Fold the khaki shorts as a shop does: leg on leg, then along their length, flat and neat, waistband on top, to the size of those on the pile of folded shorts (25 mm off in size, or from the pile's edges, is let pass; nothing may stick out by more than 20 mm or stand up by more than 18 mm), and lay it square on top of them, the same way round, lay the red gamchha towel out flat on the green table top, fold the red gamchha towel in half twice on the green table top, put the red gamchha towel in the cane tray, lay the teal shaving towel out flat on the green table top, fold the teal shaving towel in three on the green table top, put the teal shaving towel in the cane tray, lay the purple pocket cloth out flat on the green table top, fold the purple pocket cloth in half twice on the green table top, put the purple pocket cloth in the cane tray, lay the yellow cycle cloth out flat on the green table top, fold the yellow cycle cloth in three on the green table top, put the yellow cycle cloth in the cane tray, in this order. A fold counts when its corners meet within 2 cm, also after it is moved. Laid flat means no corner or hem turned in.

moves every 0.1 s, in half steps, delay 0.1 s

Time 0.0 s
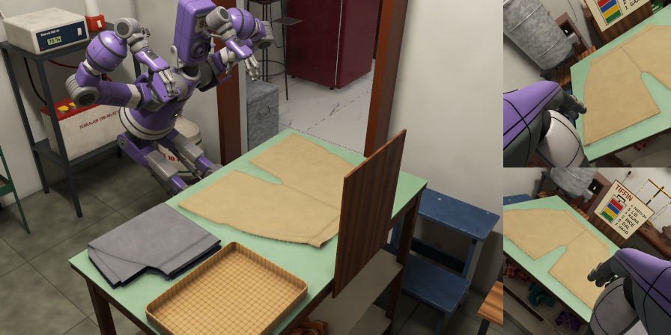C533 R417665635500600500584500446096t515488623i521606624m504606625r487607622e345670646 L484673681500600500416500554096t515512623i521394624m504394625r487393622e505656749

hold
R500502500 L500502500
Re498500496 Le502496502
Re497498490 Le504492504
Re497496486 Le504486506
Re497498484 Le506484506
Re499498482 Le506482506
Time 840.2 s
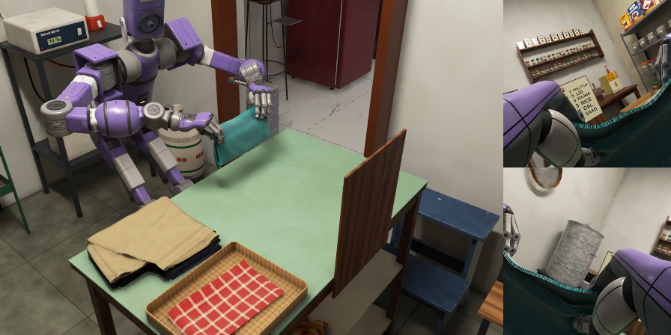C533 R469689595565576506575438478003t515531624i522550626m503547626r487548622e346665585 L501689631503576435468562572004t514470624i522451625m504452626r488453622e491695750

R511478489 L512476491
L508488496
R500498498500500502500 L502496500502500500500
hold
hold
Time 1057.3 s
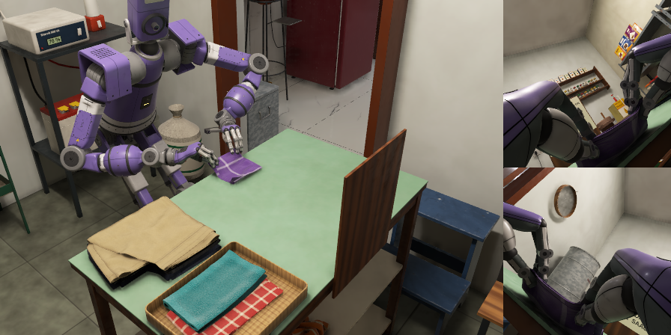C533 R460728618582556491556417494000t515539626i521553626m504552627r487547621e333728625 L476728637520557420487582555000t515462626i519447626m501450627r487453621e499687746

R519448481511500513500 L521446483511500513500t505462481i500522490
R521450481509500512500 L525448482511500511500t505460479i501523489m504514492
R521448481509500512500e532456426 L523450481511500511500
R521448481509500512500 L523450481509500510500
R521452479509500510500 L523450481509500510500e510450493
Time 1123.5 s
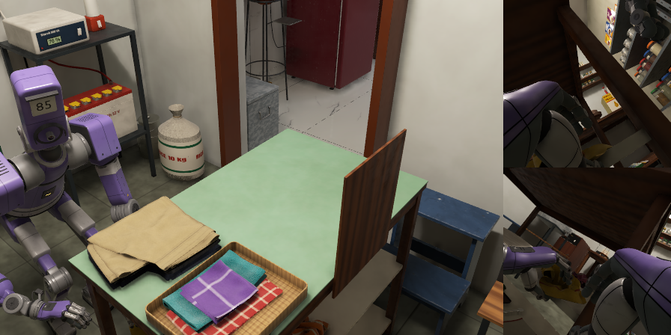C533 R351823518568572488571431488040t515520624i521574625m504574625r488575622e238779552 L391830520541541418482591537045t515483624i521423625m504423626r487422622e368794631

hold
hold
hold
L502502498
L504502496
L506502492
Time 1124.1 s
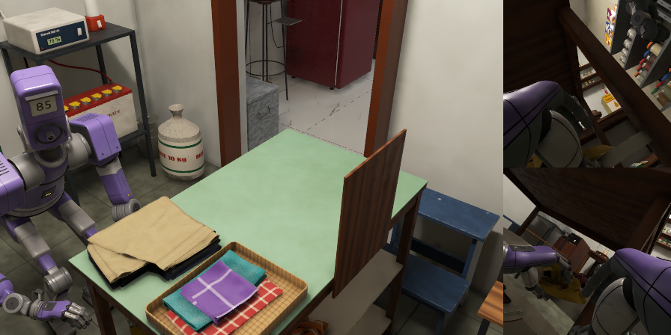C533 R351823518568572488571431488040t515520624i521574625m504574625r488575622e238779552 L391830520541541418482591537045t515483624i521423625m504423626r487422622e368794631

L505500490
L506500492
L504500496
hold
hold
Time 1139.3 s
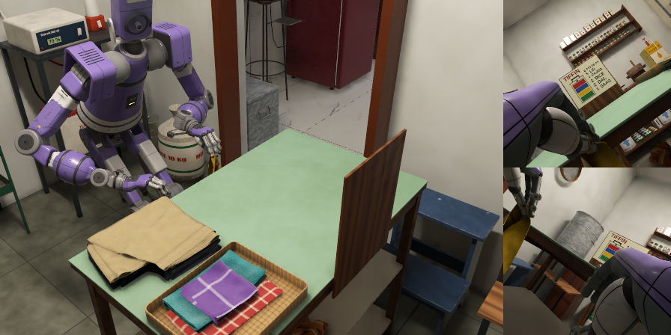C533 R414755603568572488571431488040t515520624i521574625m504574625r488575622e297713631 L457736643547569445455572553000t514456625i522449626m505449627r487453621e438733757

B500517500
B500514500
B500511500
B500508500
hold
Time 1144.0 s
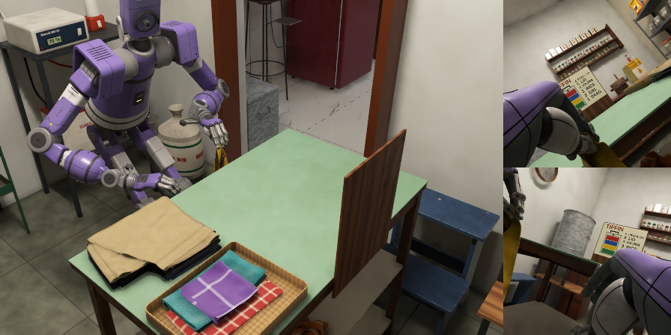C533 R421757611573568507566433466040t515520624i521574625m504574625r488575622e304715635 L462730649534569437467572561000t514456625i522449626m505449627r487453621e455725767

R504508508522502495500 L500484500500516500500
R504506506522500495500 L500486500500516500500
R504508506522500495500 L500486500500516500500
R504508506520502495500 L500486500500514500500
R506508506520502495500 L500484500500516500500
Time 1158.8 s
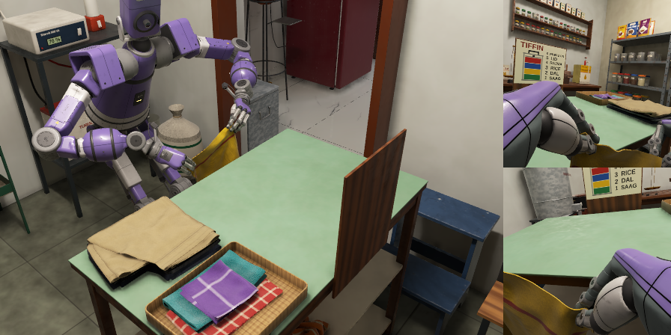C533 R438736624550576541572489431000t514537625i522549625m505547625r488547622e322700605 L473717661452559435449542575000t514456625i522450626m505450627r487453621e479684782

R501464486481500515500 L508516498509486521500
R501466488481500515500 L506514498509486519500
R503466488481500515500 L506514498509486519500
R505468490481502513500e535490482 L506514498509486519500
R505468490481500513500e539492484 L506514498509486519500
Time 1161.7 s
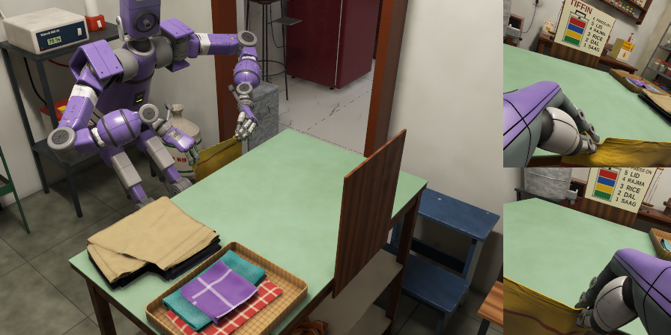C533 R445724613529594520575491434000t514537625i522549625m505547625r488547622e343698598 L482724654448555435426509567000t514456625i522449626m505450627r487453621e489671768

R542504461506500506500 L544506461508498506500e521476449
R544506461504500506500 L542506463508500506500
R544506461504502506500 L544506463506500506500
R544506461506502508500 L544506463506500506500
R544506461506500508500 L544508461506498508500
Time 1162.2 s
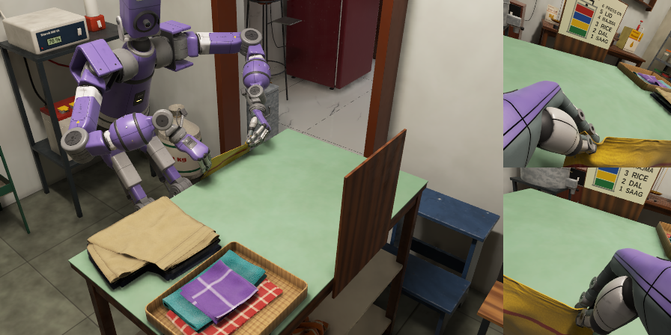C533 R456725603523594525575499433000t514537625i522549625m505547625r488547622e355698597 L493725644446557438426501567000t514456625i522449626m505450627r487453621e494667755

R544506461504500506500 L544506461506498508500e507504455
R542506463504500506500 L542506463506500506500
R544504461504500506500 L544506463506500506500
R542504461504500504500 L544506463
R542504461 L544504463502498502500e500530460
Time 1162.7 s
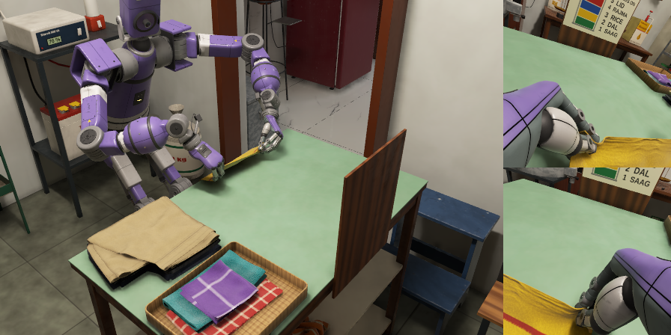C533 R467727593517594530575507434000t514538625i522549625m505547625r488547622e368696598 L504727634442557442426493567000t514455625i522449626m505450627r487453621e495670743

R542504463 L544504463502498502500
R544504463500502502500 L544504463
R544504461 L544504461e493532448
R544504461 L544506461502500502500e489536445
R544502461500500500500 L544506463e486532439
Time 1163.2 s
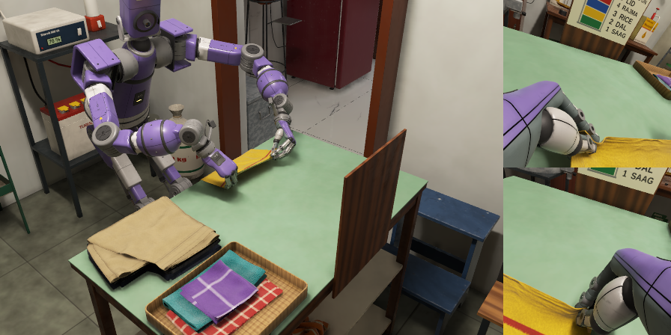C533 R478728583516594531574510434000t514538625i522549625m505547625r488547622e381693600 L515728624442557442426491566000t514455625i522449626m505450627r487453621e493679731

R542502463 L542504465
R536500470500500500500 L536500470502498500500
R525502478 L525502478
R511500487 L513500487
R504500496500500500500
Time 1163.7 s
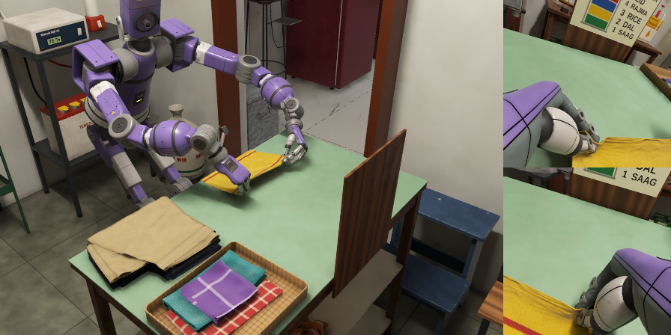C533 R487728576515593532575510434000t514538625i522549625m505547625r488547622e392688604 L524729617441557443426489566000t514455625i522449626m505450627r487453621e490683717

hold
R500500500
hold
hold
B504500500
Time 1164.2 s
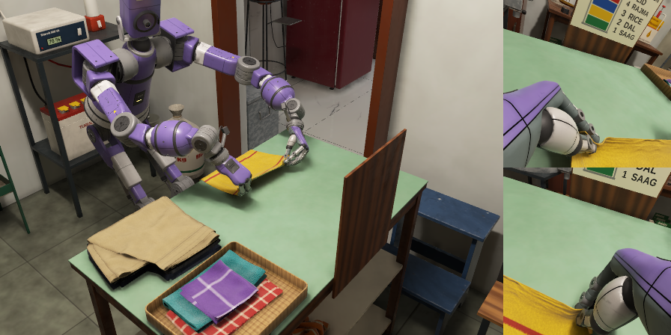C533 R487728575515593532575510434000t514538625i522549625m505547625r488547622e392688604 L524729616441557443426490566000t514455625i522449626m505450627r487453621e490683717

B515500500
L502502500500500502500 B531500500
B545500500
L506506496 B556499500
B561499500
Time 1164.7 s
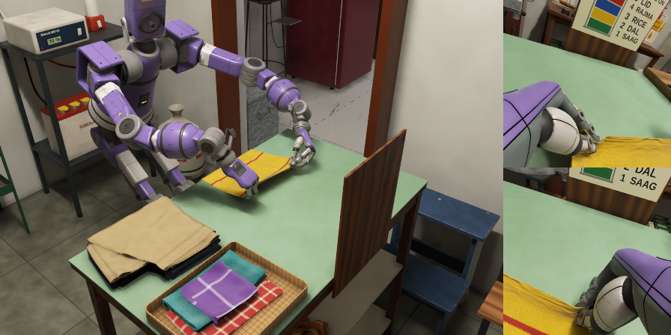C533 R497728566515594532574510434000t514538625i522549625m505547625r488547622e405688593 L534729608441557443426489566000t514455625i522449626m505450627r487453621e502683706

B562500500
B557500500
B549500500
B536500500
B520500500
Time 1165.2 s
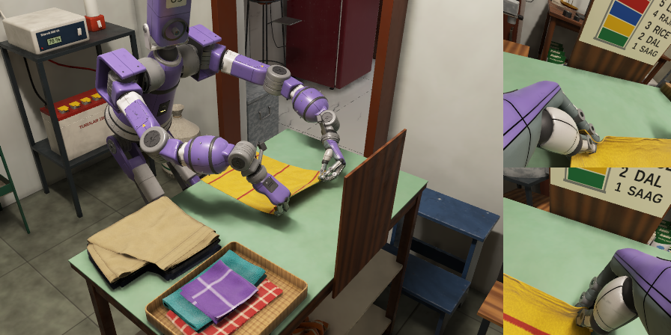C533 R520729546515593532575511434000t514538625i522549625m505547625r488547622e425688574 L556729588441557443426489566000t514455625i522449626m505450627r487453621e523683688

hold
hold
hold
R500500500
hold
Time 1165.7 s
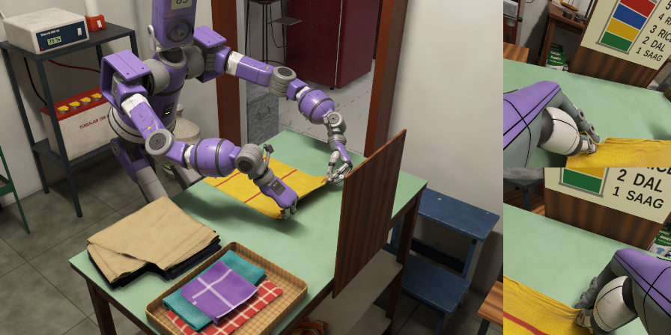C533 R521728545515593532575510434000t514538625i522549625m505547625r488547622e426688573 L558728586441557443426489566000t514455625i522449626m505450627r487453621e524683687

hold
hold
R500502500 L500500500t505465482
Rt504527487i498486493m499496496r499504500 L502504498t504475488i497516493m500507495r500495501
R502506498t502506496i499506500m499511500r500510500 L502506498t502498497i499496500m499491500r499486501
R502508498t501489500i500517501m499517501r499520500 L502506498t501517500i500484500m499483499r500477502
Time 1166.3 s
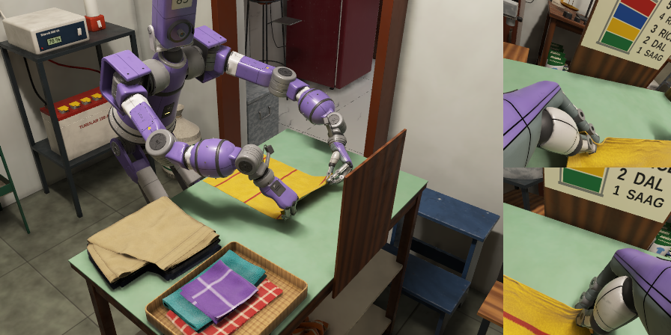C533 R521729545515593532575510434000t513538624i520550625m504548625r487549622e427688573 L558729586441557443426489566000t514456625i522449626m505450627r487451622e523683686

R502508498t501485500i502518500m500521501r500515500 L502506500t502520500i499482501m499481499r500485500
R502508498t501482501i501517499m500515500r501508499 L502506500t502523500i498481499m500486499r501492499
R502508498t500492501i500507500m500507500r501506500 L502506500t500511500i499492499m500494499r501496498
R502508498i500502500 L502506500t500503500i500499499
R500508496i500499500 L502506500
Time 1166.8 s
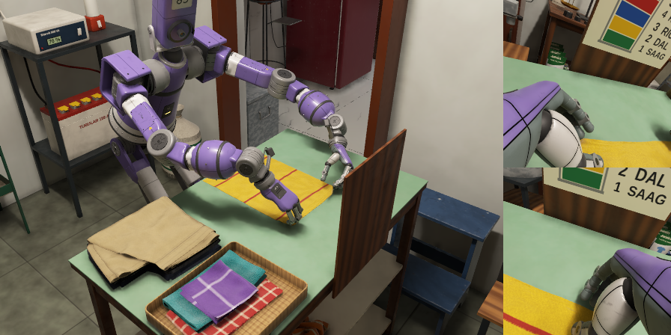C533 R522731544515593532575510434032t515523624i521571625m504570625r488567622e428689574 L559731586441557443426489566034t515478624i521429625m504430625r488432621e523684684

R500508496t500501500 L504504500t500498500
R500506496 L504502500
R500504498 L502502500
hold
hold
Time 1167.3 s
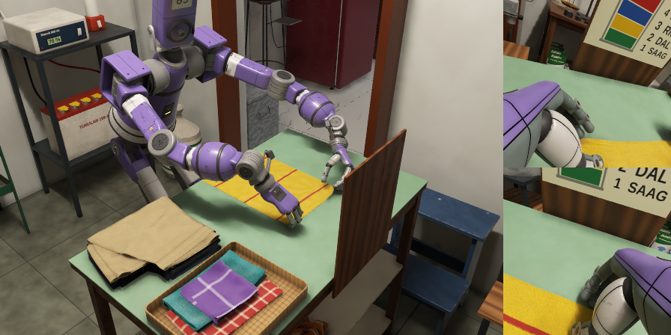C533 R522733543515593532575510434030t515524625i521569625m504569625r488569622e428689575 L559732586441557443426489566031t515476624i521431625m504430625r488430621e522685683

hold
hold
hold
R498502500
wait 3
R496498496 L504500506
R489498491 L511500511
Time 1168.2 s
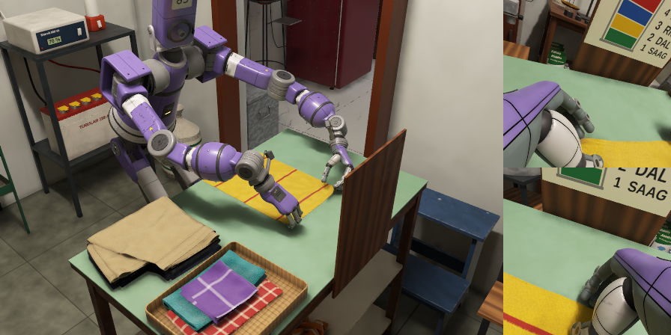C533 R522733543515593532575510434030t515524625i521569625m504569625r488569622e427689574 L560731586441557443426489566030t515476624i521431625m504430625r488430621e522685683

R483500483 L517500519
R481500479 L517500523
R478498475 L520498525
R479494477 L517494523
R481494481 L513494519
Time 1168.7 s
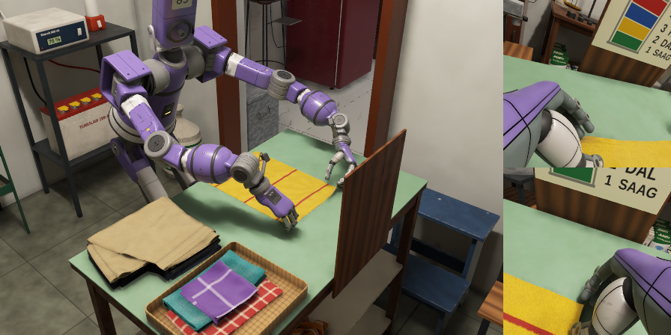C533 R517732538515594532575510434030t515524625i521569625m504569625r488569622e424689572 L564731591441557443426489566030t515476624i521431625m504430625r488430621e523685685

R485496489 L509494515
R492498492 L506498508
hold
hold
hold
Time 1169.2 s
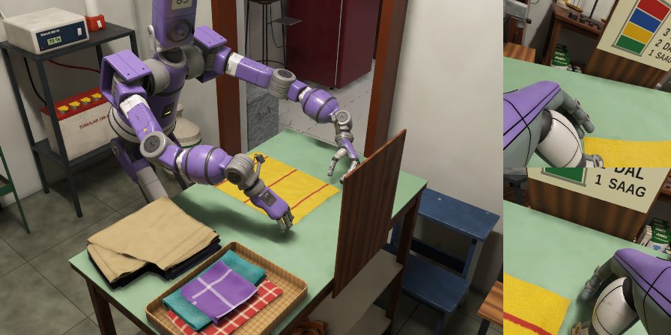C533 R514731536515593532575510434030t515524625i521569625m504569625r488569622e423689571 L566730593441557443426489566030t515476624i521431625m504430625r488430621e523684686

R496488500498498500500 L500488506502502496500
R490478499496496502500 L501478510506504492500
R484464499494494502500 L501464514509506487500
R482458501492492502500 L495460514513508483500
R482456507492490502500 L489456515515510479500
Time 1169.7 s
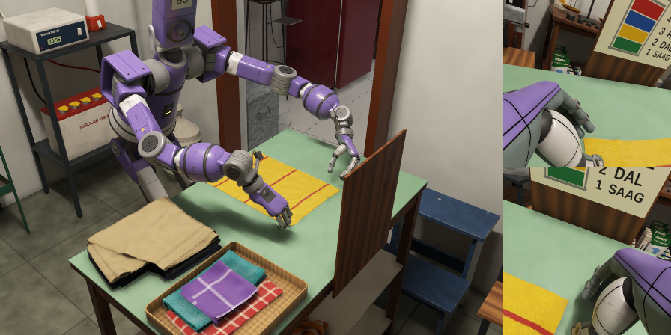C533 R512726536513595530576509436030t515524625i521569625m504569625r488569622e419687569 L566725595443563447427491568030t515476624i521431625m504430625r488430621e526679692

R487460515492490504500 L481460511515512477500
R487464523490490505500 L476462507517512477500
R488468529490488505500 L470464506517514475500
R486474531490488505500 L464468506517514475500
R488476533490488503500e481492489 L462474504519512475500
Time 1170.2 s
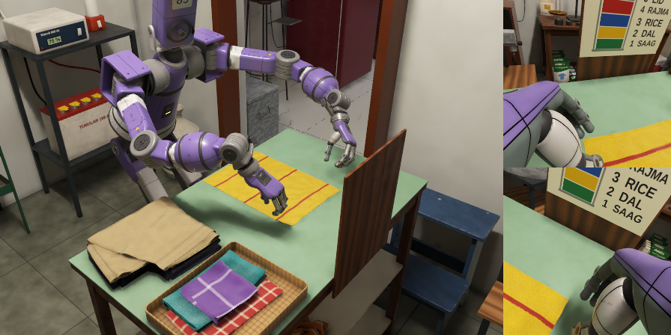C533 R508717541507597522582507443030t515524625i521569625m504569625r488569622e415686567 L560716599454581463433496574030t515476624i521431625m504430625r488430621e529666699

R488482535490488503500 L462480504519512477500
R490486537490488505500 L460486502517512477500
R490492537490488505500 L460492504517512477500
R490492539490488505500 L458492503519514475500
R489494543490490505500 L454492501519514475500
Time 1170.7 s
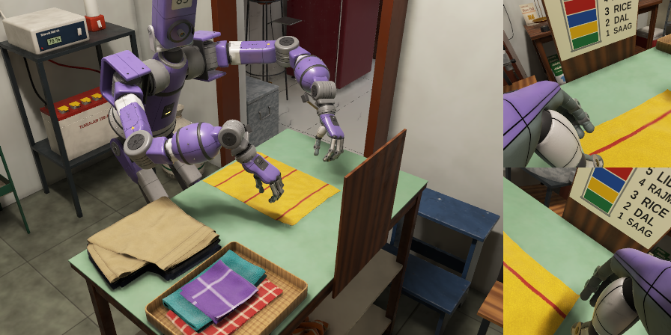C533 R505713550503599513587504451030t515524625i521569625m504569625r488569622e411685565 L551713601470593480441498580030t515476624i521431625m504430625r488430621e529654700

R491496543490490505500 L452494501517512477500
R492498535492490502500 L462498502513510481500
R496500526496492502500 L472500500509508485500e493472488
R497500516 L484500499506504492500
hold
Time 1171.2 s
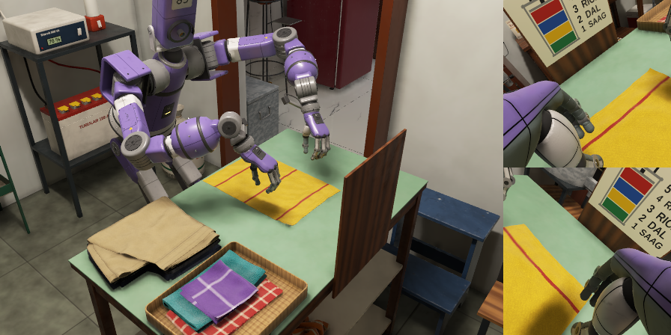C533 R503712558499600507591504458030t515524625i521569625m504569625r488569622e410686565 L542712601486599494448498585030t515476624i521431625m504430625r488430621e527646698

R500500500500500500500
hold
B499500500
R500500500 B491500500
B478500500
B462500499
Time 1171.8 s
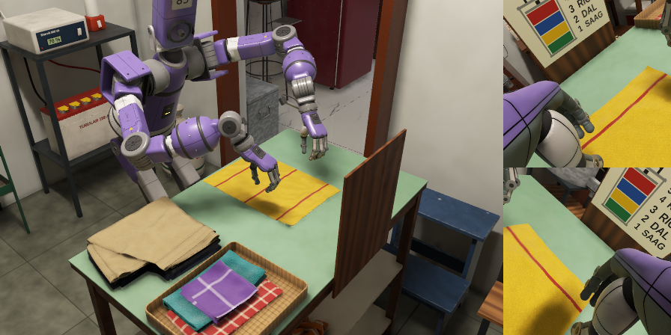C533 R502713559499600507591504458030t515524625i521569625m504569625r488569622e407686567 L541713602486599494448497585030t515476624i521431625m504430625r488430621e524646700

B450500499
B442500499
B440500499
B444500499
B452500499
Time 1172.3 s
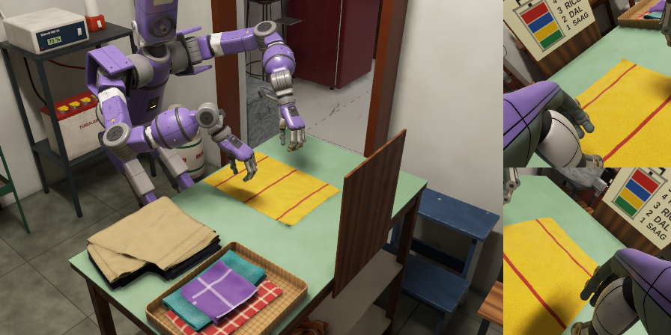C533 R481712578499600507591504458030t515524625i521569625m504569625r488569622e386686586 L520712620486599494448498586030t515476624i521431625m504430625r488430621e503646718

B466500500
B483500500
hold
hold
hold
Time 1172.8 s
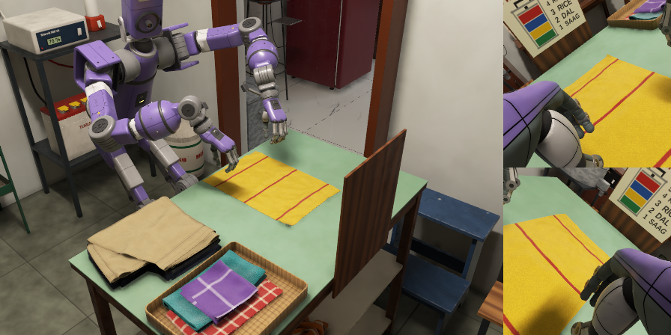C533 R472712586499600507591504458030t515524625i521569625m504569625r488569622e378686592 L510712628487599494448498586030t515476624i521431625m504430625r488430621e496646725

hold
hold
hold
hold
R493502510500498500500t500497500i500503500m500503500r500504500 L492502508502502500500t500504500i500496500m500497500r500497500
R483504523t500491500i500509500m500509500r500509500 L483504519502504498500t500509500i500490500m500491500r500491500
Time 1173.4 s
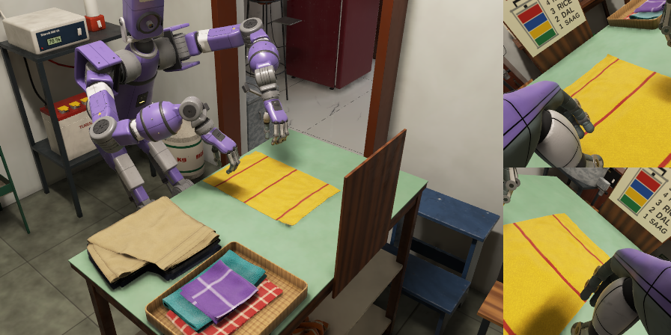C533 R472712585499600507591504458030t515524625i521569625m504569625r488570622e378686592 L511712628486599494448498586031t515476624i521431625m504430625r488430621e497646725

R474508538498496502500t500489500i500511500m500511500r500511500 L472508530504504496500t500512500i500489500m500489500r500489500
R471512546498494502500t500491500i500509500m500509500r500509500 L466512536504506496500t500509500i500492500
R471518546498492504500 L466516538506506496500
R471520544498492504500 L468520536506506496500e499492522
R474522540498492502500 L472522530506508494500
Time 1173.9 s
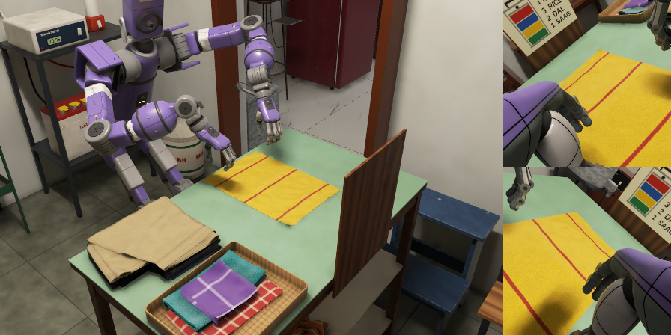C533 R465715596497600505593505462053t515513625i521581625m504581626r488582622e373689592 L503715637490599498452497588054t515488624i521419625m504419625r488419621e497645732

R476526535498492502500 L474526528506508494500
R482528529498492502500 L477528525508508496500
R485528525498494504500 L481530519508506496500
R489530519498494504500 L485532513506508496500
R491532513498494502500 L488532509506508496500
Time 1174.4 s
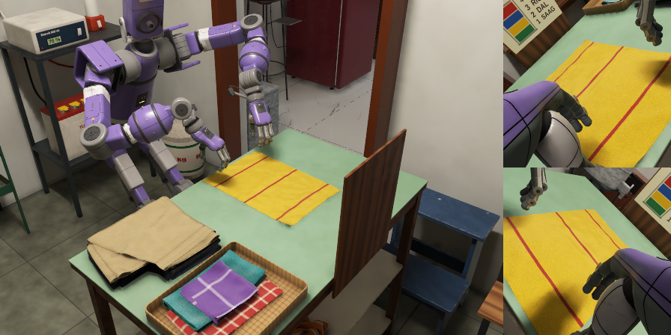C533 R460722604494600503595506468054t515513625i521581625m504581626r488582622e369693592 L498722643495600504458494590054t515488624i521419625m504419625r488418621e497646733

R494534506500494500500 L494532506
R496538504 L496538504502502498500
R498542502 L498544502
R498546502500500502500e492512504 L498544500e503518488
R500540500 L498540500
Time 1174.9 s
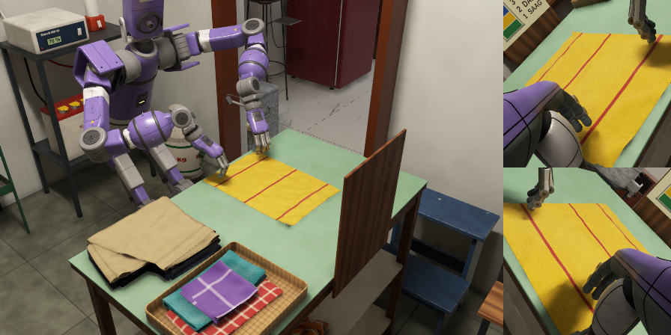C533 R459732605494600502596507471054t515513625i521581625m504581626r488582622e366697594 L496732645497600507461493592054t515488624i521419625m504419625r488418621e498651731

R500530498 L500530500
R500516500 L500516502
L500506502
hold
R500506500 Li500499500
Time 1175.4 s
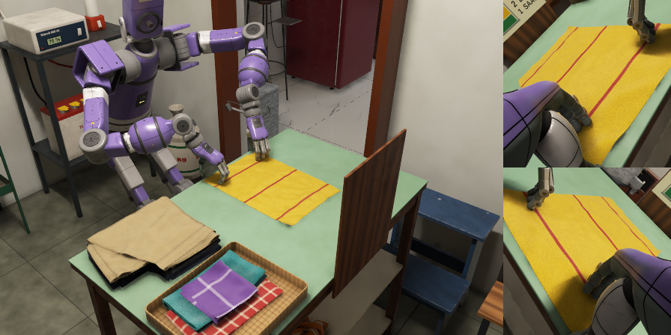C533 R459736605494600502596507471053t515513625i521581625m504581625r488582622e366698594 L496736644498600506461494592054t515488624i521420625m504419625r488418621e498653731

hold
R496506502 L498506504m500500501
R494506504 L494504506
R490506509m501501501 L489504511
R487506511500500502500i500500501 L485506513
R485506513 L483506515
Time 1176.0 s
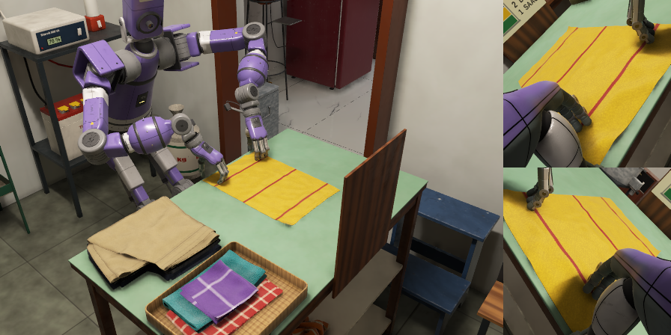C533 R457736606494600501596506471055t515512625i521582625m504582625r488582622e365698594 L495736646498600506460494592055t515488624i521418625m504418625r488418621e498653732

R485506513 L483506515
R485506511i500498500m500499500 L483506515
R485506511 L485506515i499500501
R485506511 L483506517
R485506511i500498500m500499500 L483506517
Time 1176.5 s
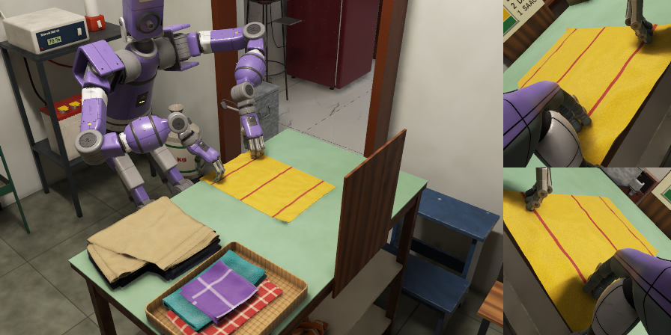C533 R454736609494600501596506471055t515512625i521582626m504582625r488582622e362699594 L491736649498600505460494592056t515488624i520417626m504418626r488418621e499654735

R487506511 L485506515
R490506509m500499500 L489506511i501503500
R494506504i500498500
Rm500499500 Li501504499
hold
